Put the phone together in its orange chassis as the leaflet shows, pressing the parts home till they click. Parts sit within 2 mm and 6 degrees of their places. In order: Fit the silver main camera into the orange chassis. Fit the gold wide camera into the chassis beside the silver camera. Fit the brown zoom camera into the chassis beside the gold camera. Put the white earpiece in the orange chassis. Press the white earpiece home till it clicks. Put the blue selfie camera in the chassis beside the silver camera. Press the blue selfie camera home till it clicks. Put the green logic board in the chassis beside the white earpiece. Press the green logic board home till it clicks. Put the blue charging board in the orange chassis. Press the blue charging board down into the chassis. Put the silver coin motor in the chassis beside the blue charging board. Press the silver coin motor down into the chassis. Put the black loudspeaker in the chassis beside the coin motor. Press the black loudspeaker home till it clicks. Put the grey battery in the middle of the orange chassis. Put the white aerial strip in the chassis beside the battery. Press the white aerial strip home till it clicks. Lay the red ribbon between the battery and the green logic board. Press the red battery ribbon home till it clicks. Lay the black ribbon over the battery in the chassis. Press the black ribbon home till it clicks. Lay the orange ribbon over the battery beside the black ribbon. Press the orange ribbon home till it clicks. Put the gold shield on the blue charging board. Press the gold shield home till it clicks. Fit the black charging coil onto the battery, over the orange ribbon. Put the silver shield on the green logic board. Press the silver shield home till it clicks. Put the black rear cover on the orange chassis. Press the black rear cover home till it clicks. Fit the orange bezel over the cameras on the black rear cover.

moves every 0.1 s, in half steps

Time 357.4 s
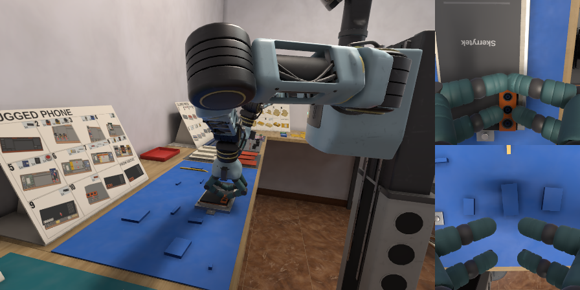C512 R522557482474596506525501597018t519483609i519517609m481517610r481482609e584490538 L513573418507596526597500476000t519505608i519494608m481488609r481512609e502490335

hold
L502510498r500491494
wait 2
R500498498 L500502498
L500498498t500496497
L500496498t500500498i500502497m500506497r500495497
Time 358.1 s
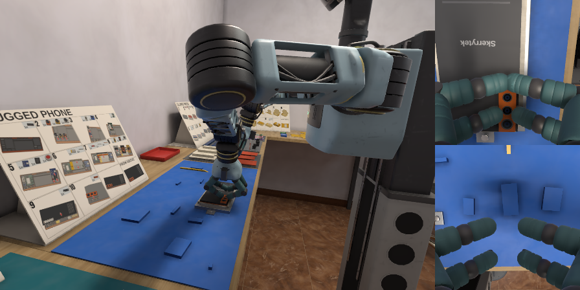C512 R522557483474596506525501597018t519483609i519517609m481517610r481482609e584490538 L513573418507596526597500476000t519505608i519494608m481488608r481512608e502491335

Lt500508500i500493500m500498500r500502500
Lt500512501i500487501m500493501r500507501
Lt500513502i500487502m500491501r500508501
Lm500493501
